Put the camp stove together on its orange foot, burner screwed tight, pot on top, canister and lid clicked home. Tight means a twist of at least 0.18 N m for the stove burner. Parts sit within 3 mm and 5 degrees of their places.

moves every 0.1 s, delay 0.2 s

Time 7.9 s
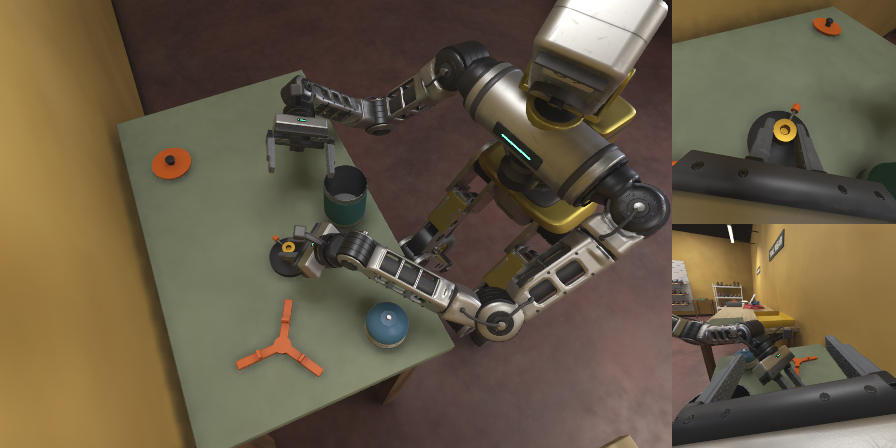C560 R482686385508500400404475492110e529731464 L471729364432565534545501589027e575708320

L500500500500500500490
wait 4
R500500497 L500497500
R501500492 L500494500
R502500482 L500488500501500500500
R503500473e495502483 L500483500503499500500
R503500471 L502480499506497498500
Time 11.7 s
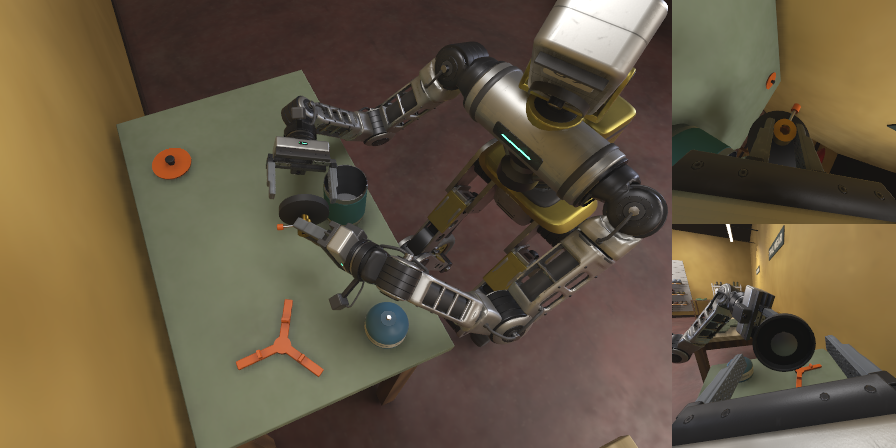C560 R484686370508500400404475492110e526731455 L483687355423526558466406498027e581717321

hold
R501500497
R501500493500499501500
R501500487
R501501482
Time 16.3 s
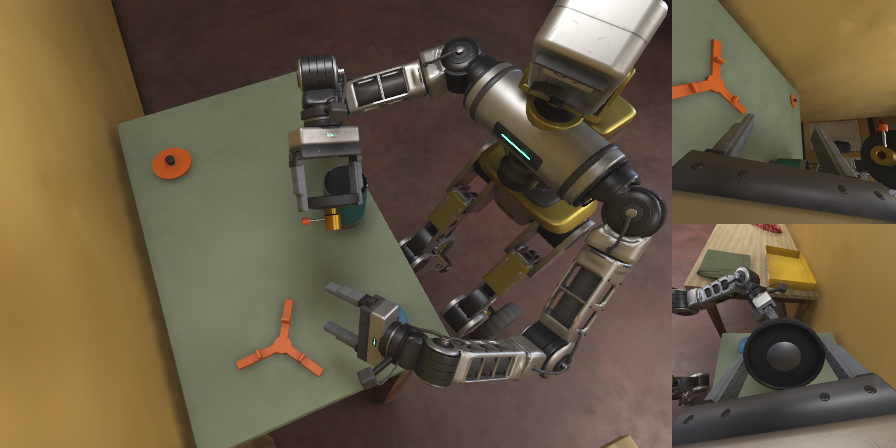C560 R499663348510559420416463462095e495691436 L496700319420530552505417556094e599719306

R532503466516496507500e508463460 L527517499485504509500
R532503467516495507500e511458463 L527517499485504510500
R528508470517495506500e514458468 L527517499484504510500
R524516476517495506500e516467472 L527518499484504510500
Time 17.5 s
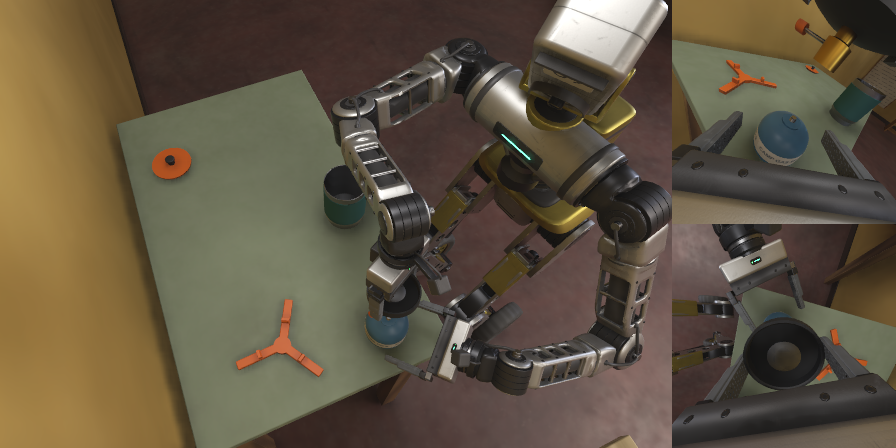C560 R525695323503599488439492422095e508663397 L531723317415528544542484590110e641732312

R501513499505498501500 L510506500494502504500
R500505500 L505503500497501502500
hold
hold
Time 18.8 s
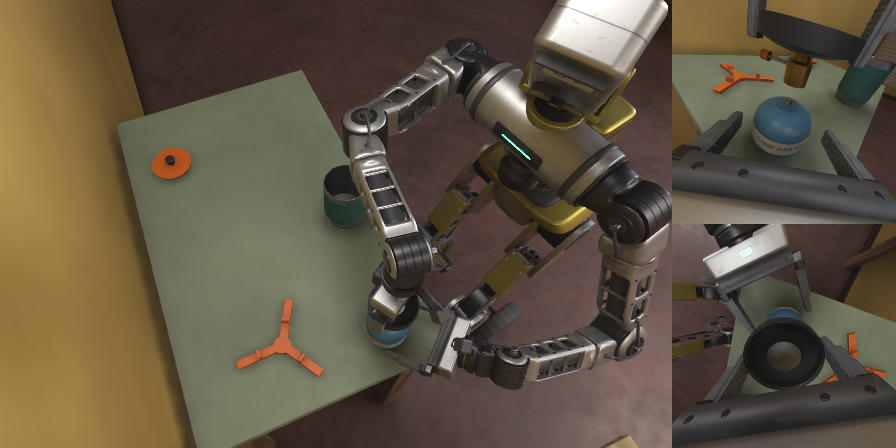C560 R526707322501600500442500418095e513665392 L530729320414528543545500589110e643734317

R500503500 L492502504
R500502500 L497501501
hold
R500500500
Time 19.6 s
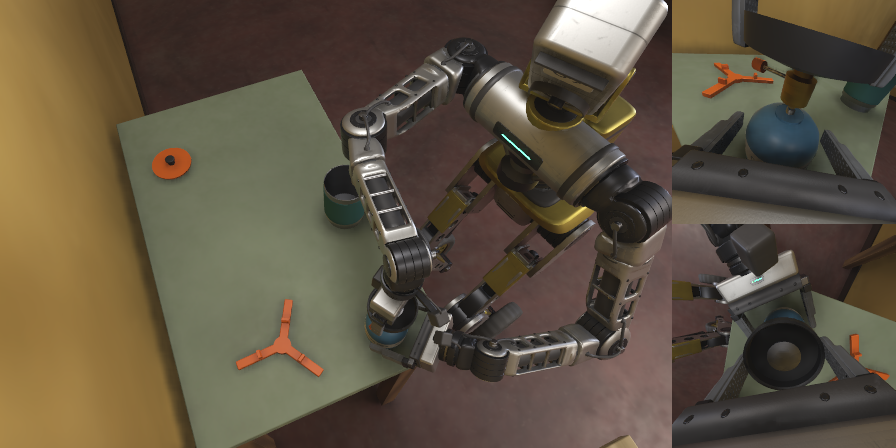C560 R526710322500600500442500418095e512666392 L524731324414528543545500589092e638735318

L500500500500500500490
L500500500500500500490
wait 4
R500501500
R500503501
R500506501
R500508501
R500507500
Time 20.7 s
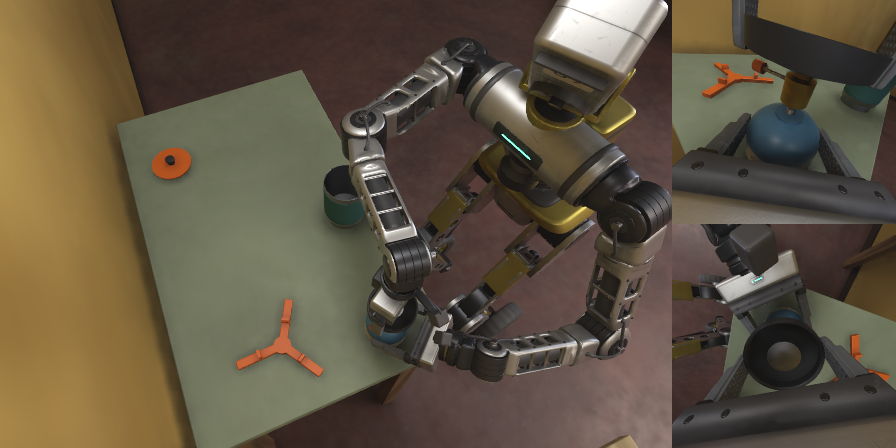C560 R526710323500600500442500418095e512667393 L524731324414528543545500589088e638735318

R500505500
R500503500
R500502500500501500500 L500500500
R500502500500507500500
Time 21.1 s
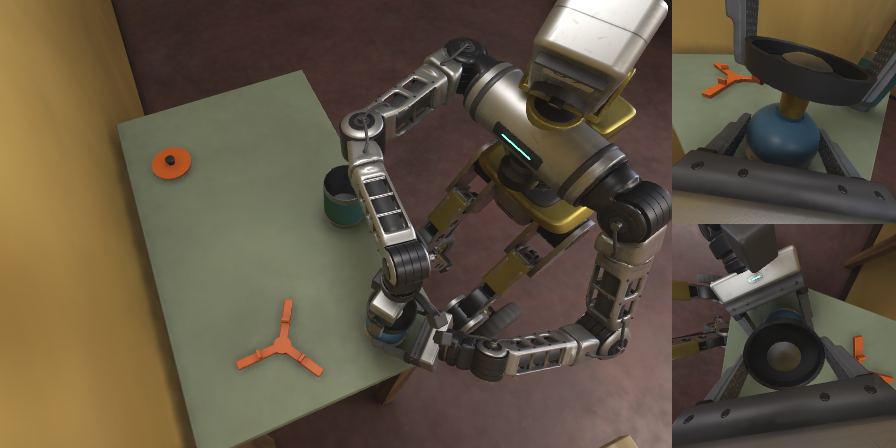C560 R526713323500600500442500418095e512668393 L524731324414528543545500589088e638735318

R500502500500517500500
R500502500500531500500
R501502500500544500500
R501502500500551501500
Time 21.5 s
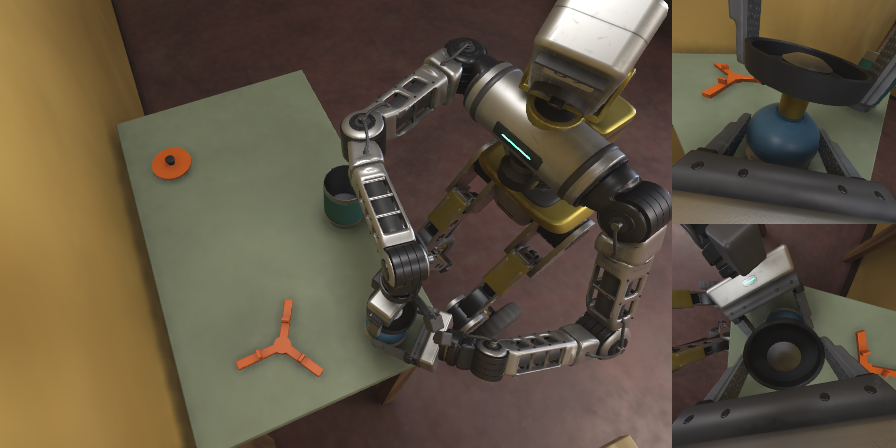C560 R526713323500600500433501426095e512668393 L524731324414528543545500589088e638735318

R501502500500553501500
R501502500500553500500
R500502500500553500500
R501502500500553500500
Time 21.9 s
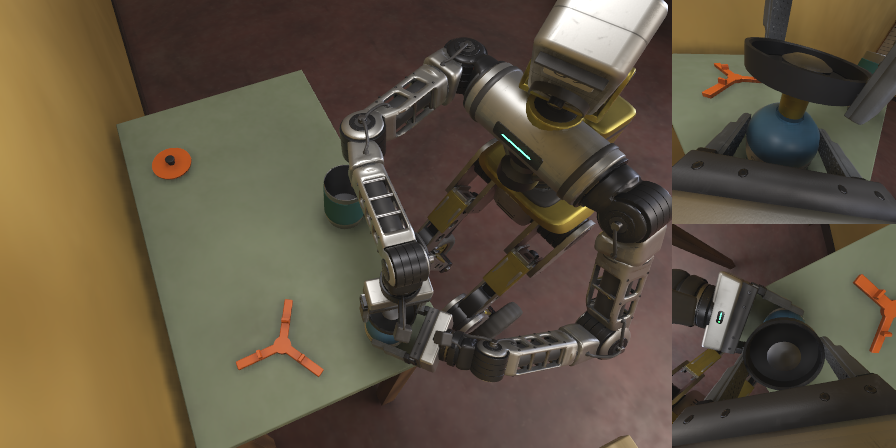C560 R526713322500600500401500488095e512668393 L524731324414528543545500589088e638735318

R501502500500553500500
R501502500501553500500
R501502500501553500500e501505498
R501502500501553500500
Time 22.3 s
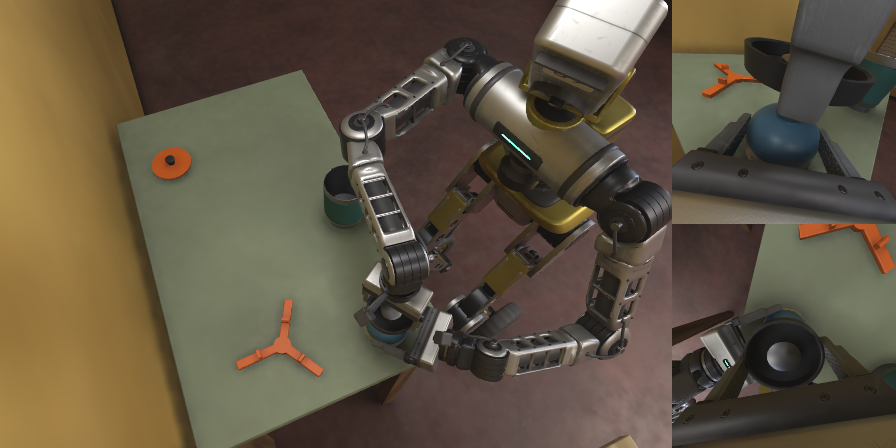C560 R526713322500600499429501570095e512669393 L524731324414528543545500589088e638735318

R501502500501553500500
R501502500501553500500
R501502500500553500500
R501502500500551499500
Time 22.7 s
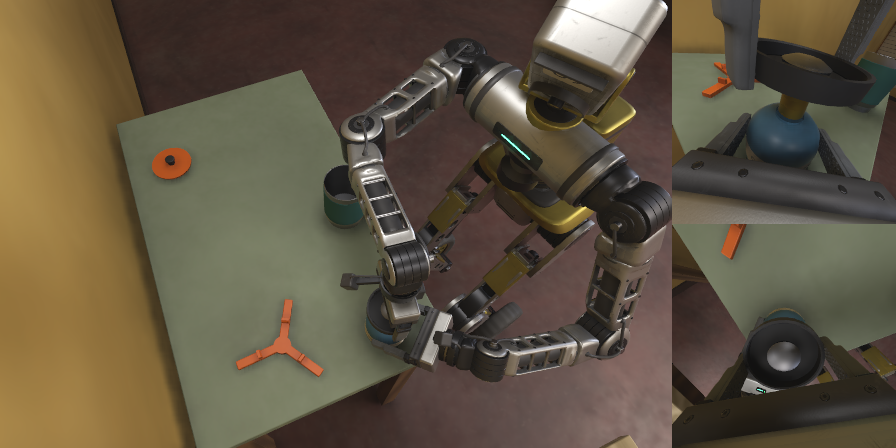C560 R526713322500600499491501600095e512670393 L524731324414528543545499589088e638735318

R501502500500546499500
R501502500501532499500
R501502500500518499500
R501502500500508499500
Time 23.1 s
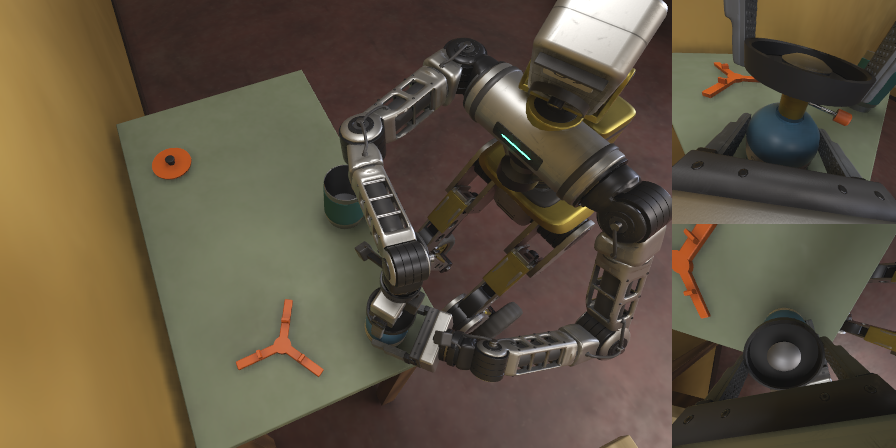C560 R526713322499600499565501576095e512670392 L524731324414528543545499589088e638735318

hold
hold
R501502500500500499510
hold
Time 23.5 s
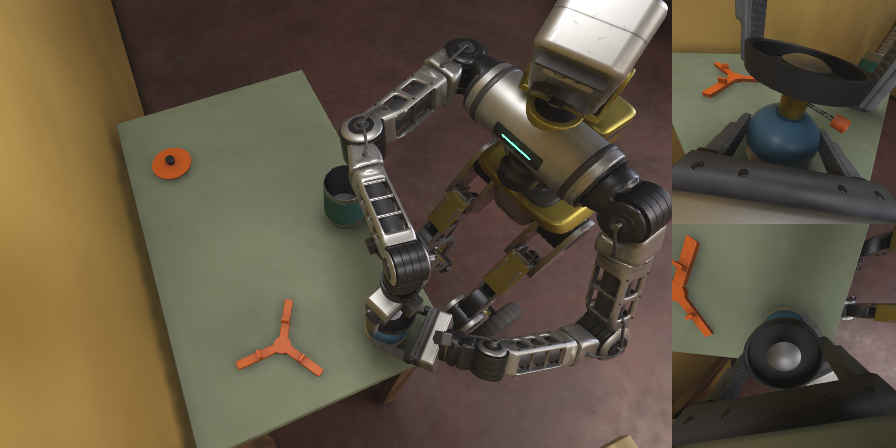C560 R526713322499600499573501568095e512670393 L524731324414528543545499589088e638735318

hold
hold
R500500500500496500500
R500500500500489500500
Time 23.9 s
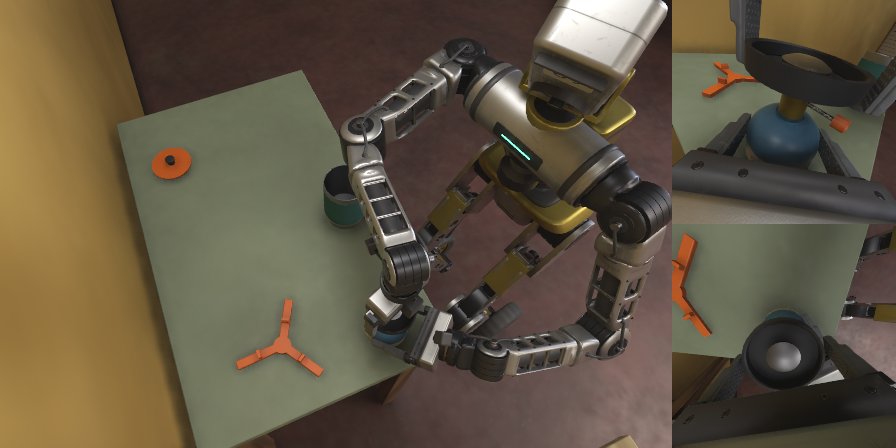C560 R526714322500600500573500569105e512671393 L524731324414528543545500589088e638735318

R500500500500476500500
R500500500500461500500
R500500500500451500500
R500500500500447500500
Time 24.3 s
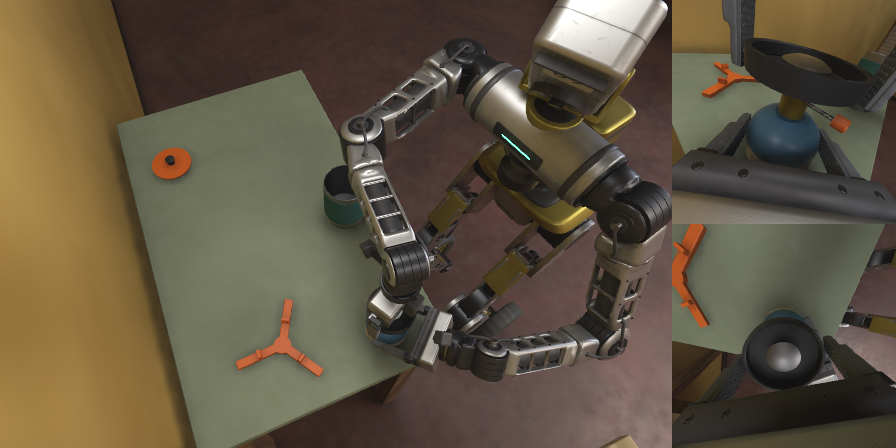C560 R526714322500600500558500581105e512671393 L524731324414528543545500589088e638735318

R500500500500446500500
R500500500500446500500
R500500500500446500500
R500500500500445500500
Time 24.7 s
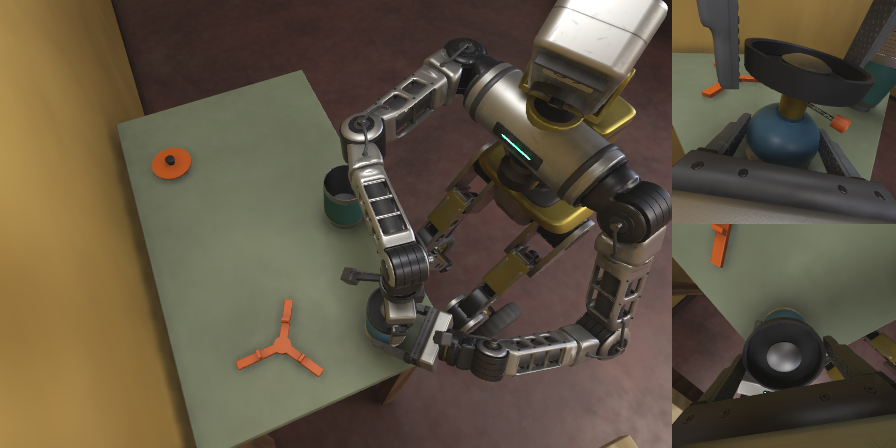C560 R526714322501600500485500599105e512670393 L524731324414528543545500589088e638735318

R500500500500445500500
R500500500500446500500
R500500500499446500500
R500500500499446500500
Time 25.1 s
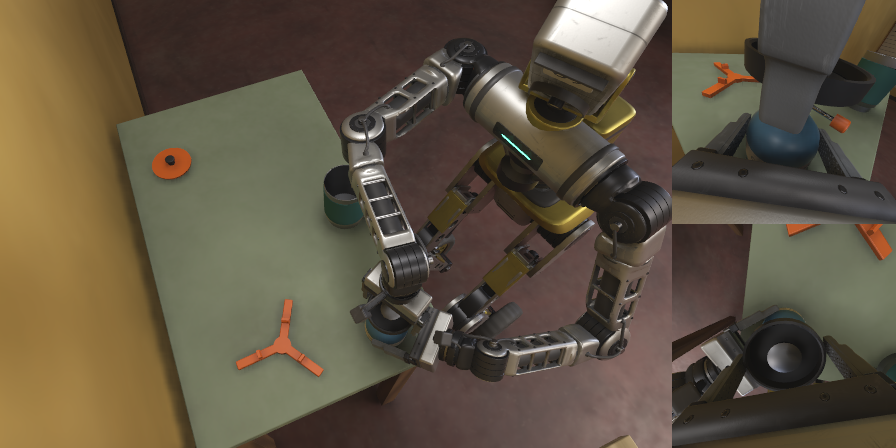C560 R526714322500600501412500547105e512669392 L524731324414528543545500589088e638735318

R500500500500446500500e500502501
R500500500500446500500
R500500500500446500500
R500499500500446500500
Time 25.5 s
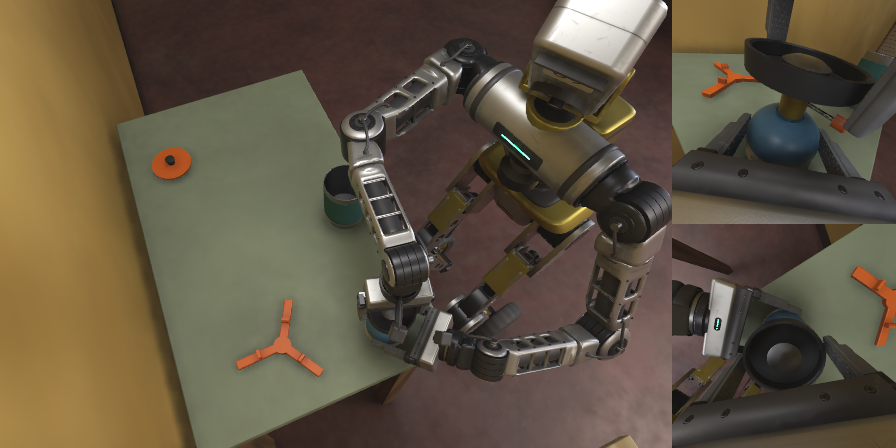C560 R526714322500600500405500468105e512669393 L524731324414528543545500589088e638736318

R500500500500446500500
R500500500500446500500
R500500500500446500500
R500500500500446500500
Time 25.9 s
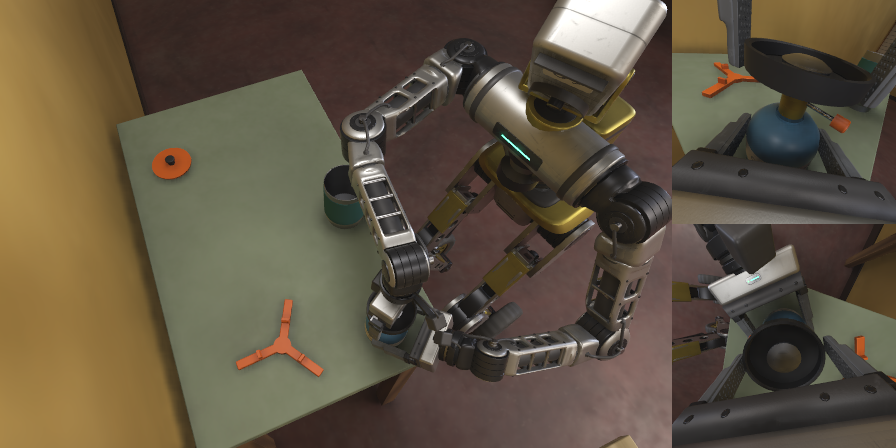C560 R526714322500600500450500413105e512668393 L524731324414528543545500589088e638736318

R500500500500445500500
R500500500500445500500
R500500500500446500500
R500500500500446500500
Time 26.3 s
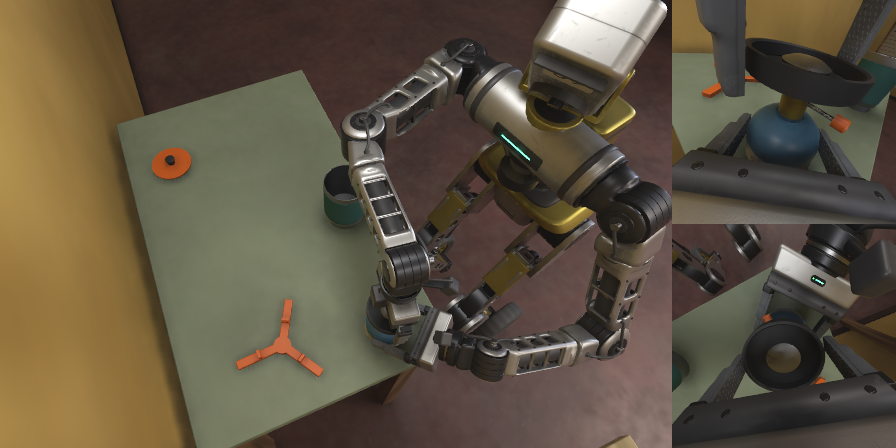C560 R526714322500600500530500405105e512668393 L524731324414528543545500589088e638736318

R500500500500451500500
R500500500500460500500
R500500500500474500500
R500500500500488500500
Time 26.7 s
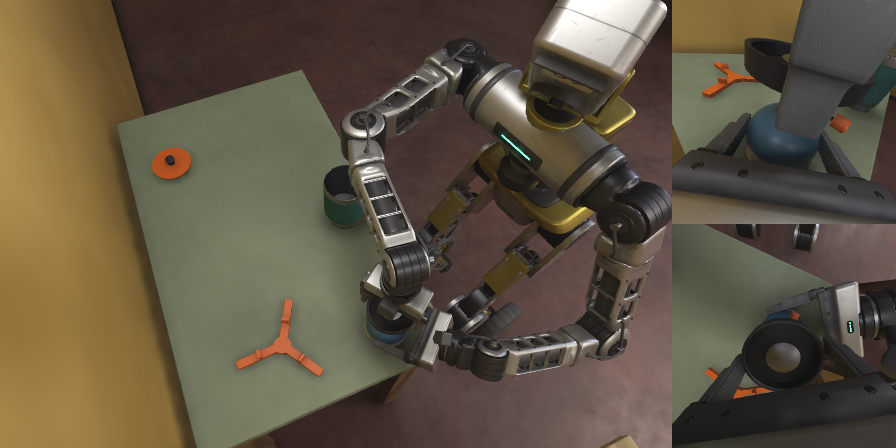C560 R526714322500600500592500461105e512667393 L524731324414528543545500589088e638736318

hold
hold
R500500500500500500460
R500500500500500500460
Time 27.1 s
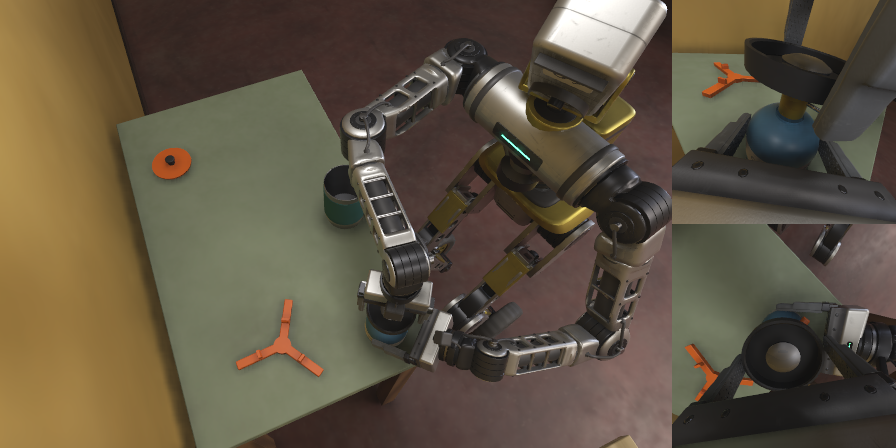C560 R526714322500600500597500478105e512667393 L524731324414528543545500589088e638736318

R500500500500500500460
R501500500500500500490
R501500500500501500490
R501500500500503500490
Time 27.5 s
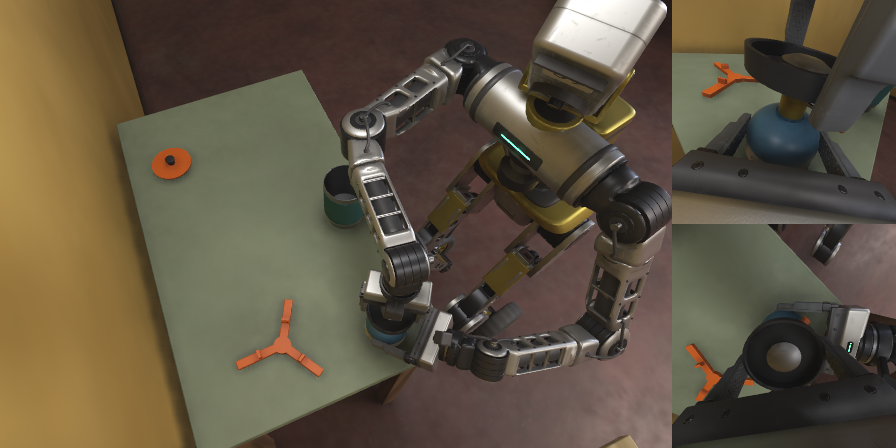C560 R526714322500600500597500478095e512667393 L524731324414528543545500589088e638736318

R500500500500509500500
R500500500500523500500
R500500500500538500500
R501500500500547500500
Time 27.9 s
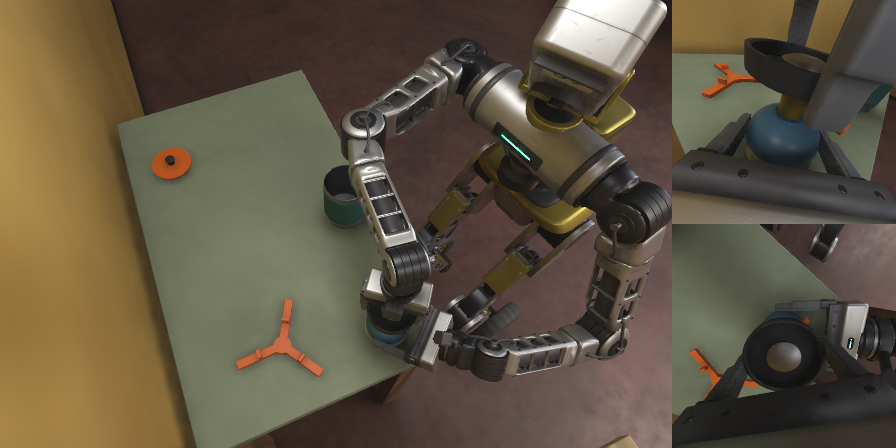C560 R526714322499600500594500467095e512667393 L524731324414528543545500589088e638736318

R501500500500551500500e501504498
R501500500500553499500
R500500500500553499500
R501500500500553499500
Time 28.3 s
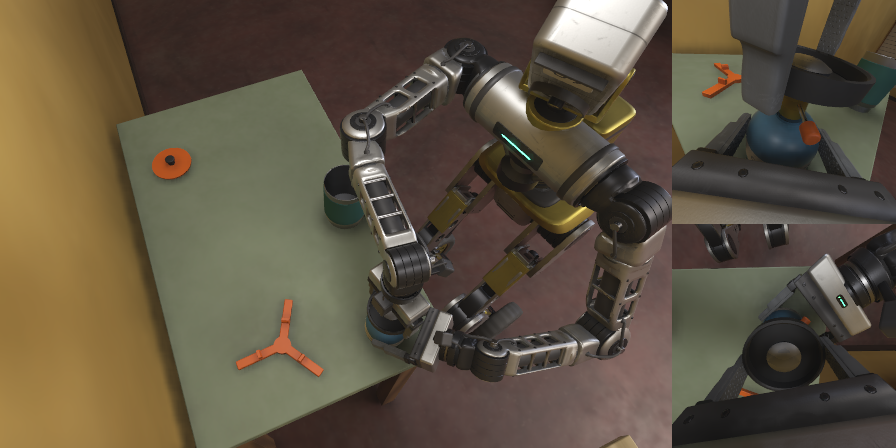C560 R526714322499600500549501413095e512668393 L524731324414528543545500589088e638735318

R501500500500553500500
R501500500500553500500
R501500500500553500500
R501500500500553499500
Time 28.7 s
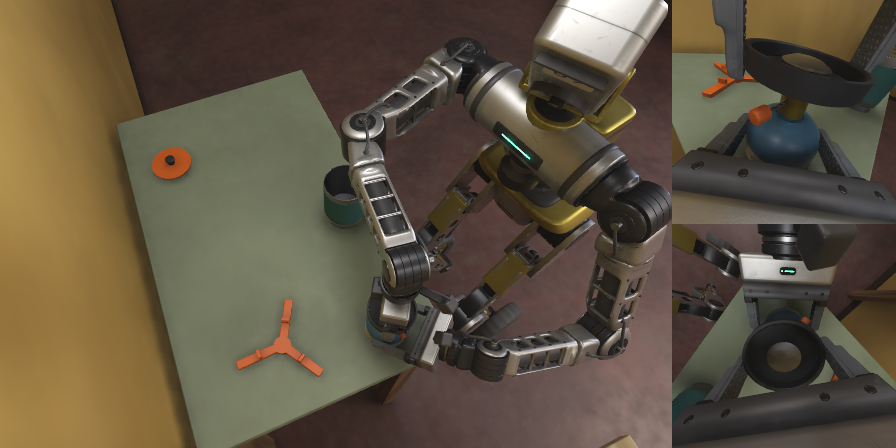C560 R526714322499600500471500404095e512668393 L524731324414528543545499589088e638735318

R501500500500553499500
R501500500500553500500
R501500500500553500500
R500500499500553500500
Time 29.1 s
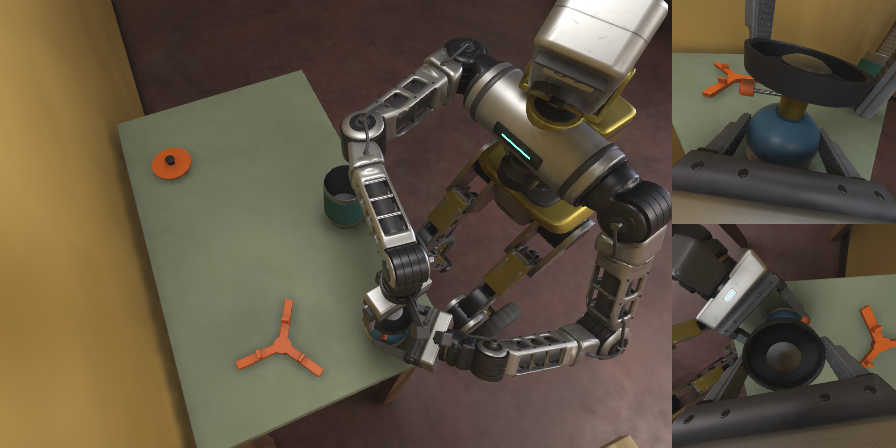C560 R526714323500600500411500455095e512668393 L524731324414528543545499589088e638735318

R500500499499553499500
R500500500499553500500e499505500
R500500500500552500500
R500500500500553500500
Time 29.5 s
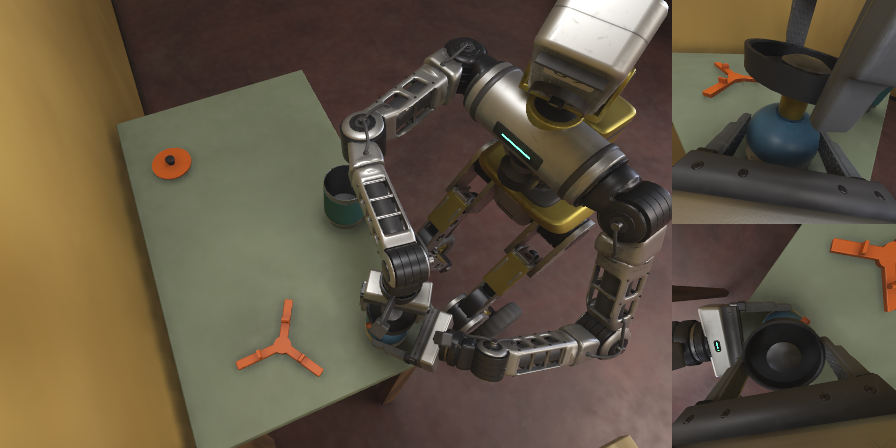C560 R526714322500600500405500533095e512669393 L524731324414528543545500589088e638735318

R500500500500553500500
R500500500500553500500
R500500500500553500500
R500500500500553500500
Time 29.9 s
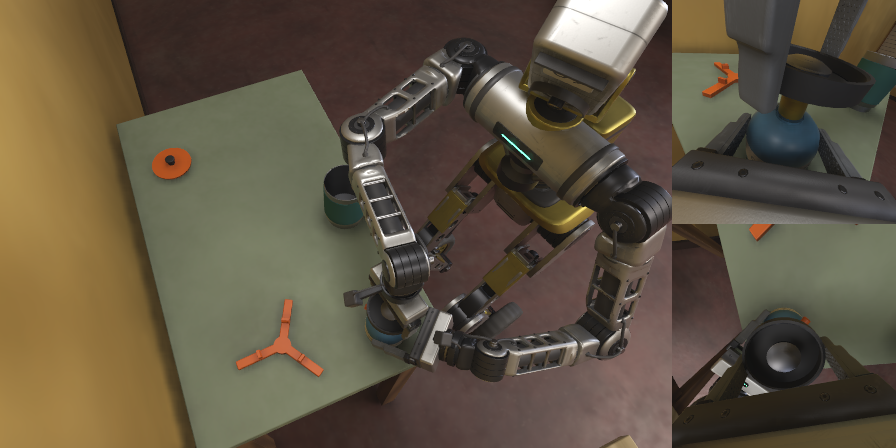C560 R526714322500600500467500594095e512670392 L524731324414528543545499589088e638735318

R500500500500553500500
R500500500500552500500
R500500500500548500500
R500500500500534500500
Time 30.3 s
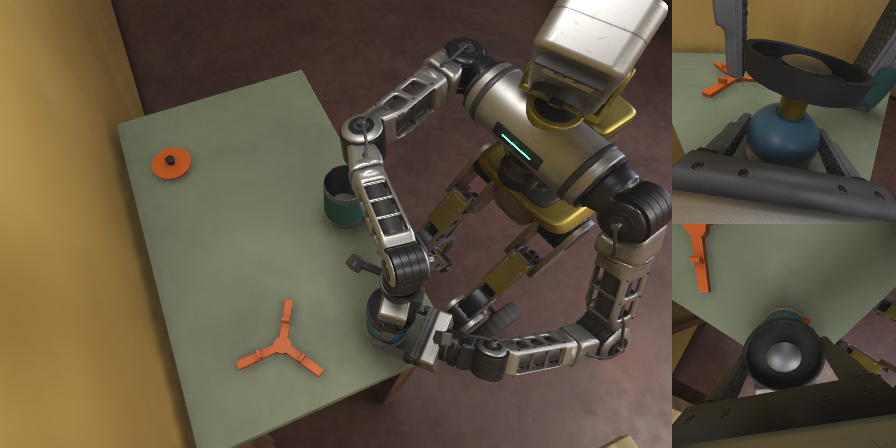C560 R526714322500600500536500593095e512670392 L524731324414528543545500589088e638735318

R500500500500520500500
R500500500500509500500
hold
hold
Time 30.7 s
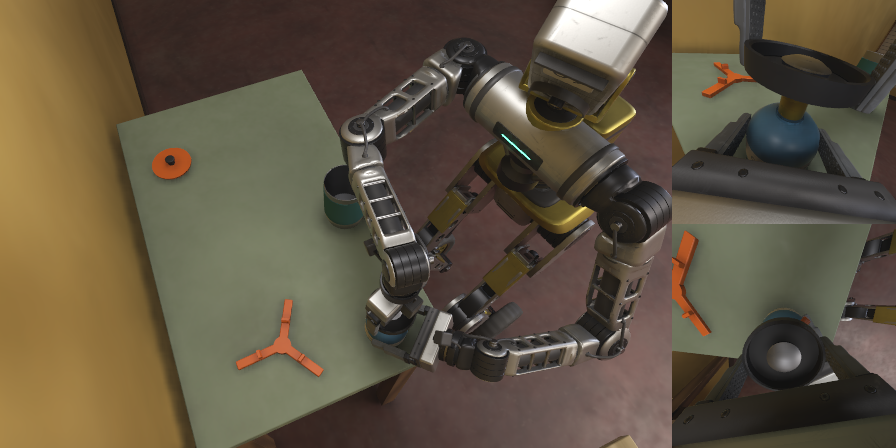C560 R526714322500600500573500569095e512671392 L524731324414528543545500589088e638735318

R500500500500500500510
hold
hold
hold
R500500500500499500500
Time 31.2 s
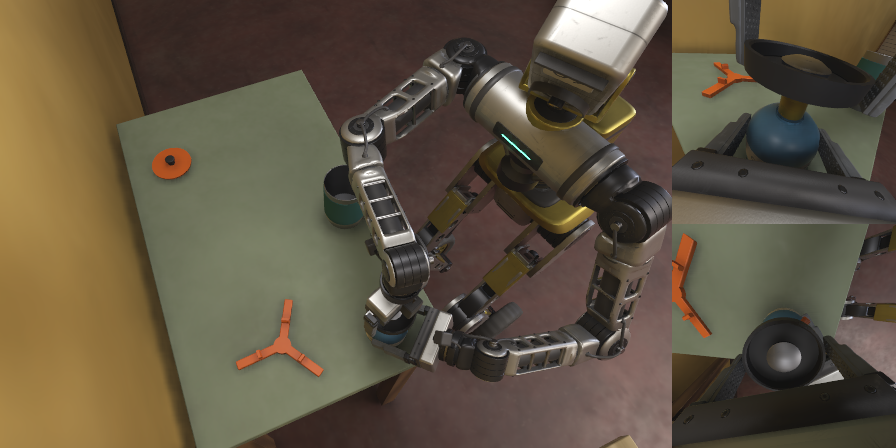C560 R526714322500600500573500568105e512671392 L524731324414528543545500589088e638735318

R500500500500492500500
R500500500500483500500
R500500500500468500500
R500500500500455500500
R500500500500449500500
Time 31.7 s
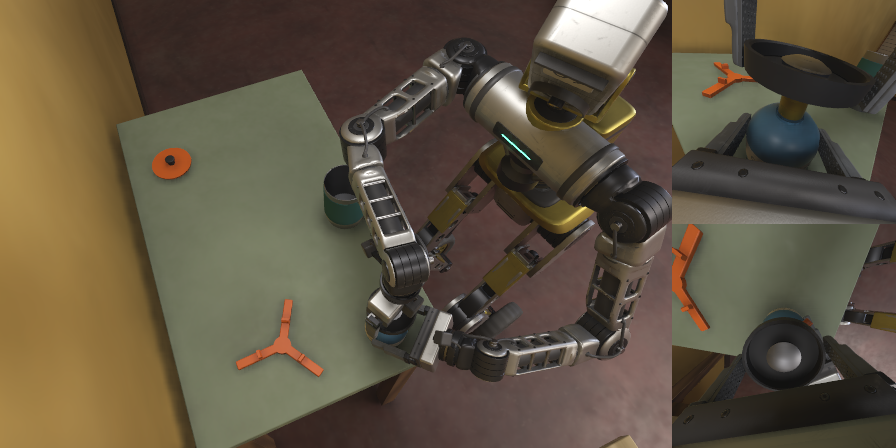C560 R526714322500600500564500577105e512671392 L524731324414528543545500589088e638735318

R500500500500446500500
R500500500500445500500
R500500500500446500500
R500500500500446500500
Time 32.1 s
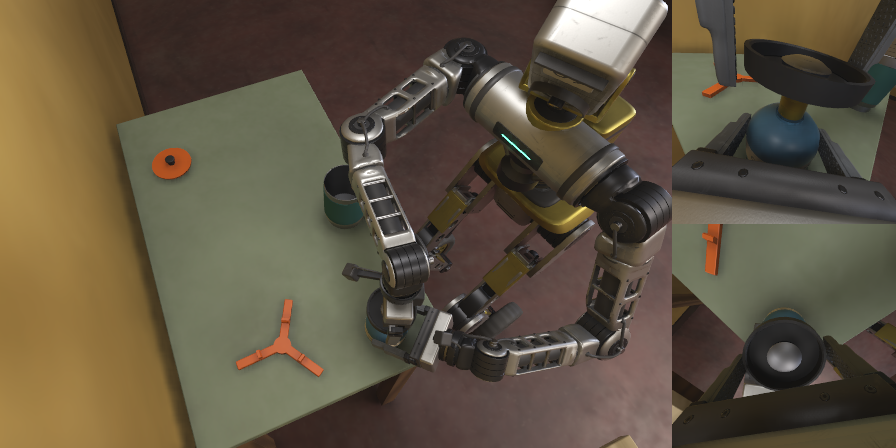C560 R526714322500600500495500600105e512670392 L524731324414528543545500589088e638735318

R500500500500446500500
R500500500500446500500e500502500
R500500500500446500500
R500500500500446500500
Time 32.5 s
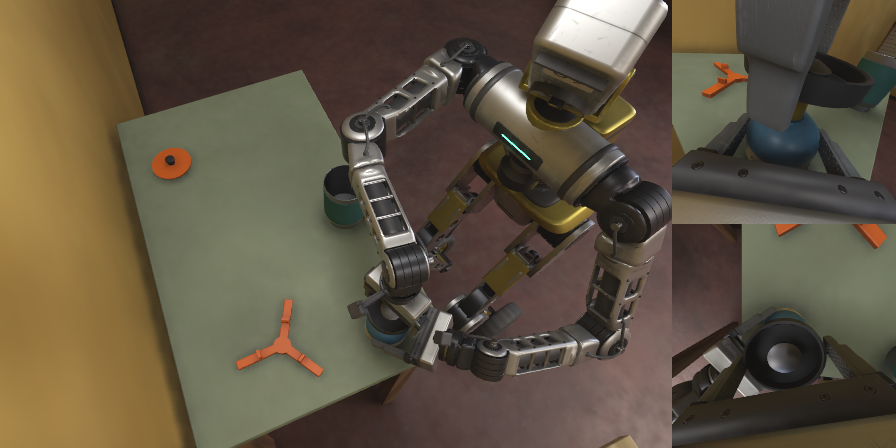C560 R526714322500600500423500564105e512669392 L524731324414528543545500589088e638735318

R500500500500446500500
R500500501500445500500
R500500500500445500500
R500500500500446500500
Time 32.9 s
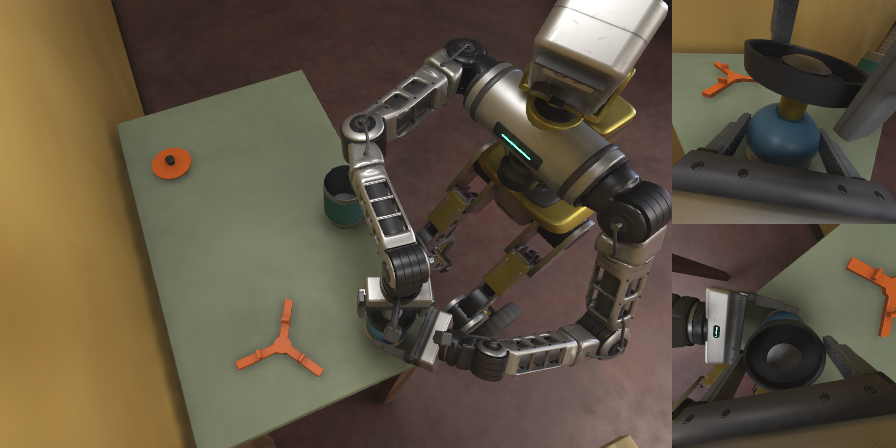C560 R526714322500600500401500488105e513669392 L524731324414528543545500589088e638735318

R500500500500446499500
R500500500500446499500
R500500500500446500500
R500499500500446500500
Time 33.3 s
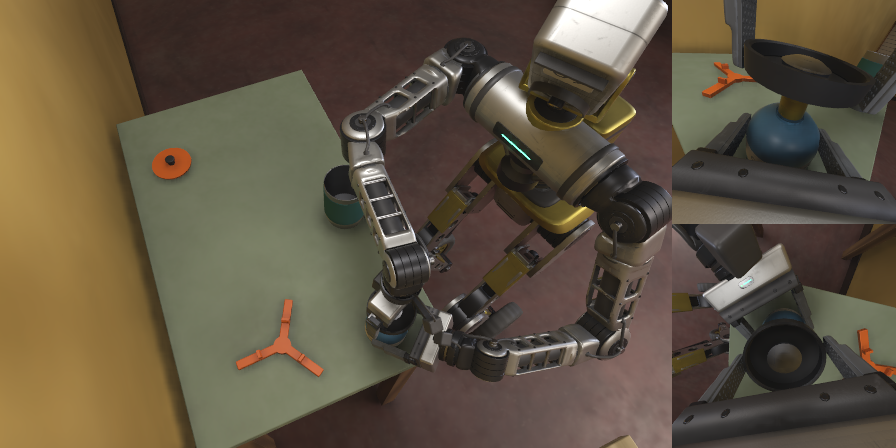C560 R526714322500600500442500419105e512668393 L524731324414528543545500589088e638735318

R500499500500446500500
R500500500500446500500
R500500500500446500500
R500500500500446500500
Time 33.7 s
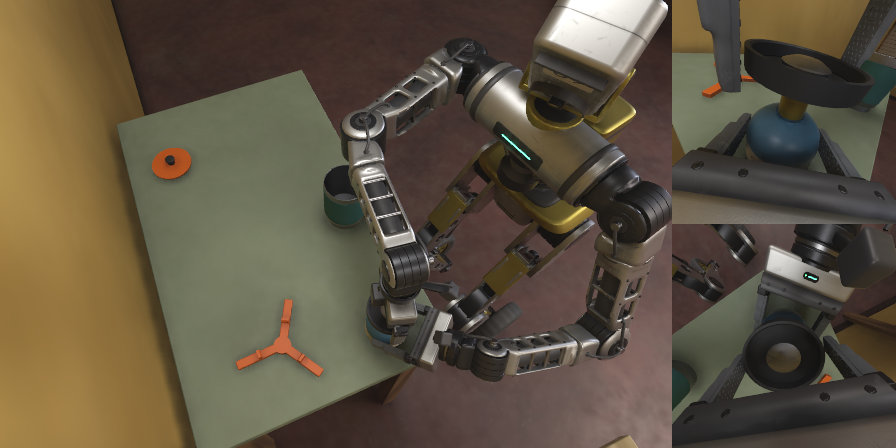C560 R526714322500600500520500402105e512668393 L524731324414528543545500589088e638735318

R500500500500447500500
R500500500500455500500
R500500500500466500500
R500500500500481500500
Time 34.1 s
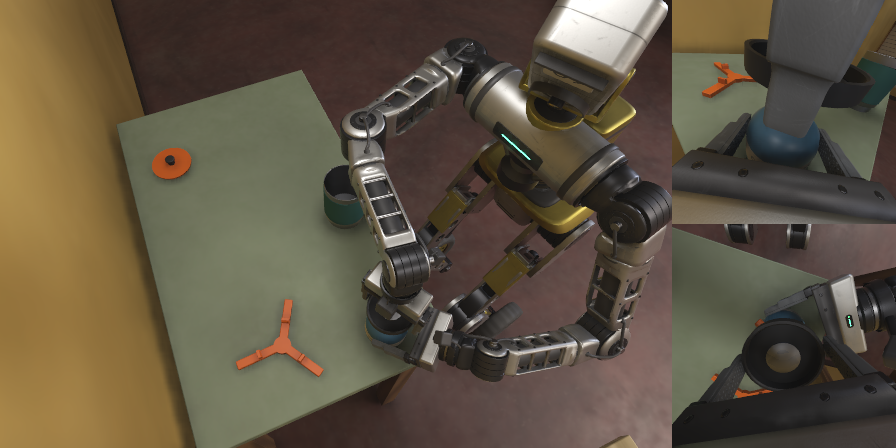C560 R526714322500600500585500447105e512667393 L524731324414528543545500589088e638735318

R500500500500493500500
hold
hold
R500500500500501500460
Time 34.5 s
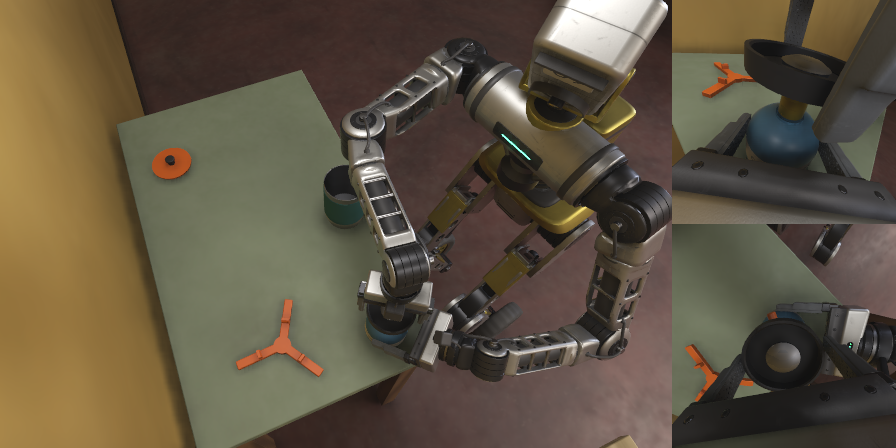C560 R526714322500600500598500478105e512667393 L524731324414528543545500589088e638735318

R500500500500500500460
R500500500500500500460
R501500500500500500490
R501500500500501500490
